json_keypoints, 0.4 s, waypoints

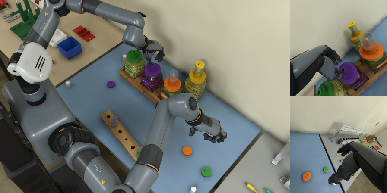R 498 -420 251, -1 -1 -100, 71 -70 0, 85, tips 17 -4 124, 28 97 125, 6 98 124, -13 40 66. L 592 20 211, 1 -1 -100, -100 -1 -1, 30, tips 17 -24 123, 26 -70 125, 6 -70 125, -13 -40 62. Base. Camera -1 -706 1207, 35 47 -81, 81 -58 1
{"right": {"points": [499.9, -419.2, 370.9, 460.8, -383.2, 251.1, 535.8, -457.0, 250.7], "thumb": [16.8, -4.2, 123.6], "index": [28.2, 97.4, 125.2], "middle": [5.6, 97.7, 124.4], "ring": [-13.1, 40.2, 66.4]}, "left": {"points": [591.3, 21.0, 331.1, 567.1, 20.2, 210.9, 617.2, 20.5, 211.3], "thumb": [16.9, -23.7, 123.5], "index": [25.7, -70.5, 124.9], "middle": [5.6, -70.1, 125.1], "ring": [-13.2, -40.5, 62.4]}, "base": [0.0, 0.0, 0.000]}

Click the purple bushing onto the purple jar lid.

{"right": {"points": [500.8, -419.1, 370.5, 461.5, -383.1, 250.8, 536.6, -457.0, 250.3], "thumb": [16.9, -4.2, 123.6], "index": [27.8, 96.7, 125.2], "middle": [5.6, 97.9, 124.4], "ring": [-13.2, 40.0, 65.9]}, "left": {"points": [608.0, 22.1, 325.8, 583.5, 21.4, 205.6, 634.3, 21.6, 205.9], "thumb": [17.0, -23.8, 123.5], "index": [25.3, -71.1, 124.8], "middle": [5.6, -70.1, 124.2], "ring": [-13.4, -40.1, 65.7]}}
